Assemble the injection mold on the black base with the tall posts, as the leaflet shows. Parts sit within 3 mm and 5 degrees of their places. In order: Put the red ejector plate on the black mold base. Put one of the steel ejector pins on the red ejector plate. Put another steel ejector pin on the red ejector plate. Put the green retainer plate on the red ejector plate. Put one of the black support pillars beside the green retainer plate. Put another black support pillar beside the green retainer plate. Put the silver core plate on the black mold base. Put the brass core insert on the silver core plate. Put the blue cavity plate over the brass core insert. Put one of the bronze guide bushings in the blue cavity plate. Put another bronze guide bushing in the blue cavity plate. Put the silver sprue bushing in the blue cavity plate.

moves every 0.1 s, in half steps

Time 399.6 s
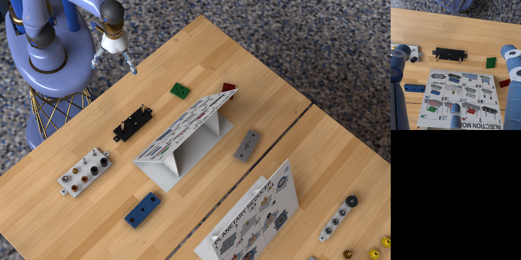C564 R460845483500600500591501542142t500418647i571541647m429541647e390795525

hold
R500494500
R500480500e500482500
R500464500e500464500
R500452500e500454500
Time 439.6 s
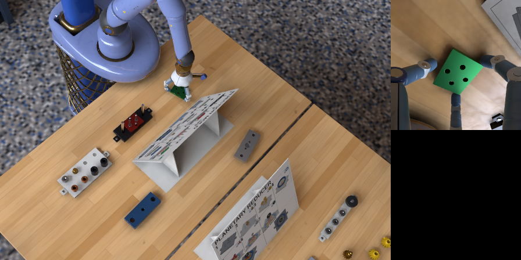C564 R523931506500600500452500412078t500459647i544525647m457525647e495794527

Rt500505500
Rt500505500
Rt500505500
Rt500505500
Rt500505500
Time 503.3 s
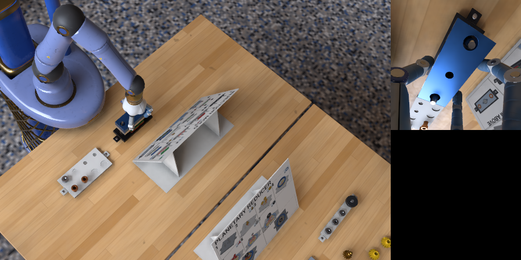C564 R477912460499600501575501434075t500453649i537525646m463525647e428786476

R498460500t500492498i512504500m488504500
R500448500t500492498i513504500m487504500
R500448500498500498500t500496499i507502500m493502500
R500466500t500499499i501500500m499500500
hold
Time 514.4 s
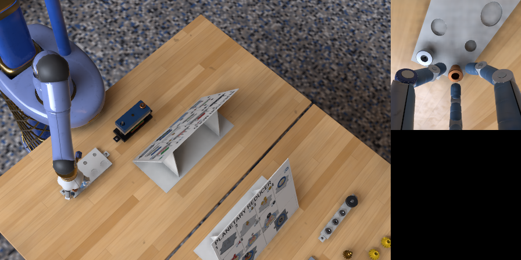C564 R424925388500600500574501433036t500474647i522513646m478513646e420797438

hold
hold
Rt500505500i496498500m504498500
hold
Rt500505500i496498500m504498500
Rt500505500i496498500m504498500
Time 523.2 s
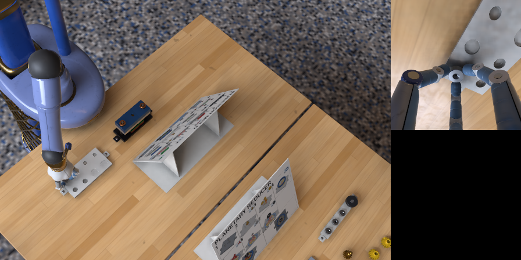C564 R414927397500600500575500434024t500481647i518510647m482511647e414794440

Rt500500499i496497500m500499500
Rt500504498i496497498m505497498
Rt500509496i491494495m510494495
hold
R500492500
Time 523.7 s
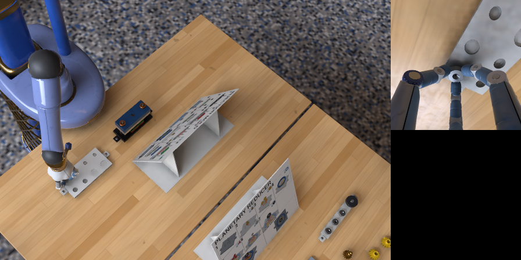C564 R414927397500600500575500434021t500482647i516509646m483510647e414794440

R502476500
R510456512
R526440530
R547434553i491495495m510494494
R566438572t500509496i490494495m511493494
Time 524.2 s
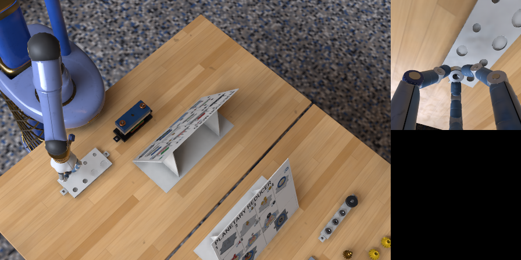C564 R419915403500600499575500434021t500482647i516509646m484510646e413787453

R580444587t500511495i488493493m512492493
R586450591m513492493
R585456593
R587462594i488493494
R589466596
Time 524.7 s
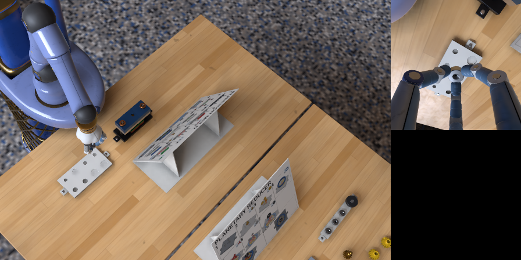C564 R439903424499600499575500434020t500482646i516509646m484510646e407781473

R589468596
R591476596
R591488596
R587504594
R581518585
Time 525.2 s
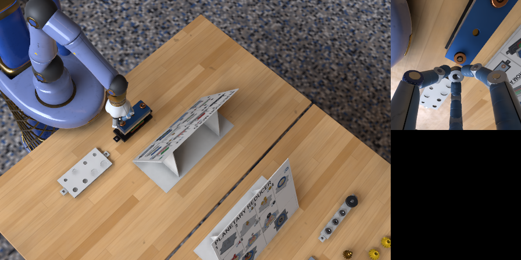C564 R466898452499600499575500433021t500482646i516509646m484510646e410781478

R563528568
R542530545
R521524521
R507512507m512491493
Rt500509496i490494495m510492495
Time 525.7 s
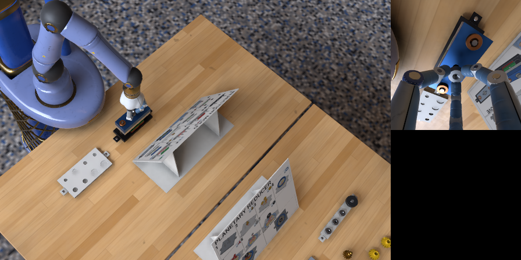C564 R475904462499600500575500434021t500482646i516509646m484510646e419783477

Rt500508497i492496497m508493496
Rm508494496
R502500500i492495496
R502502500
R500506500
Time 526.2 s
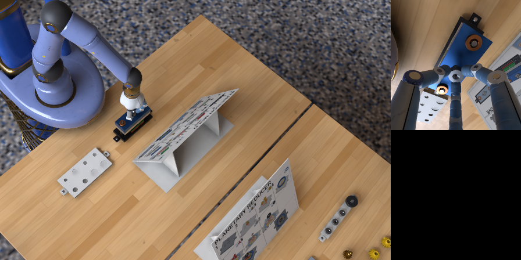C564 R476904462500600500575500434021t500482647i516510646m483509646e419783477

R500508500t500509496m509493495
R500508500m510493495
R500508500i491494495
R500506500
R500506500t500510495i490494495m511493494
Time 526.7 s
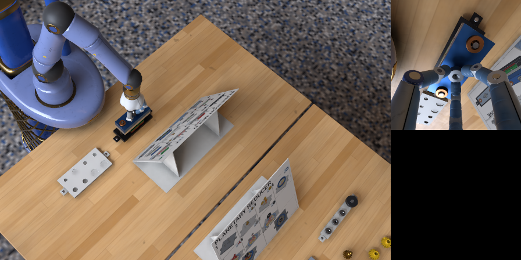C564 R476906462500600500575500434021t500482647i516509646m483509646e421784476

R500508500
R500506500
Rt500510496
hold
R500500500
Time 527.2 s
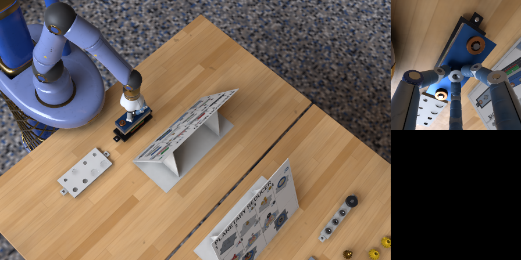C564 R476908462500600500575500434021t500482646i516509646m484509646e422784476

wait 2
Rt500505498i495497498m506496498
Rt500499500i499500500m501500500
Ri501500500m499500500
Rt500499500i501501500m499501500
R500498500t500498500i502501500m498501500
R500492500t500497500i502501500m498501500
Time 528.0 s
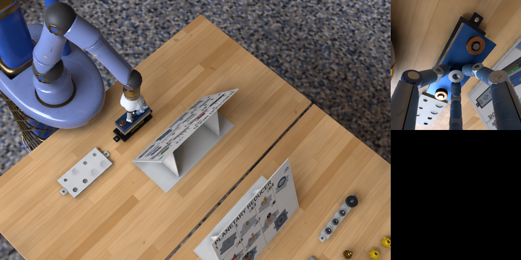C564 R476908462500600500575500434025t500480647i518510646m482511647e422784476

R500472500t500491500i507504500m493504500
R500450500t500487500i512507500m488507500
R498422500t500484500i516509500m485509500
R498404500t500483500i517509500m484509500
R500416500t500483500i517509500m484509500
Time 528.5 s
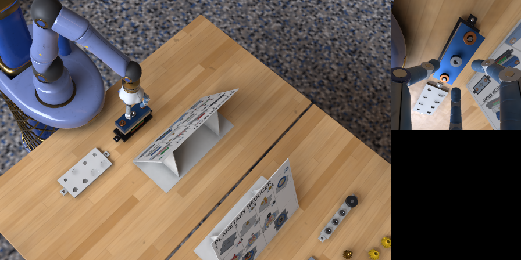C564 R475892462501600500575499434062t500461647i534520647m466520647e410781479

R500442500t500484500i514508500m486508500
R502470500
hold
R500500500
hold
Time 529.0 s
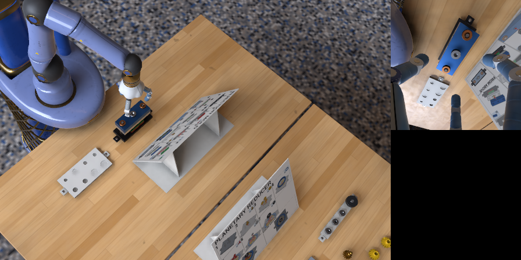C564 R476884462500600500575500434094t500445647i547527647m453527647e406781481

hold
hold
hold
hold
hold
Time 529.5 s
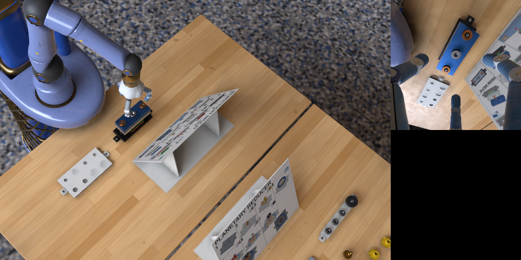C564 R476884462500600500575500434094t500445647i547527647m452527647e406781481

hold
hold
hold
hold
hold
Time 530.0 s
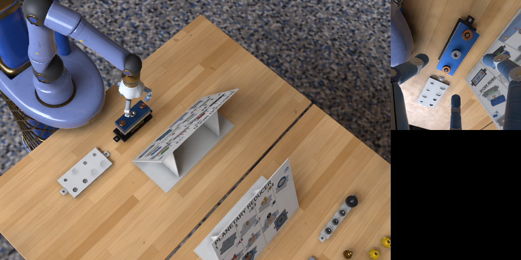C564 R476884462500600500575500434094t500445647i547527647m452527647e406781481

done
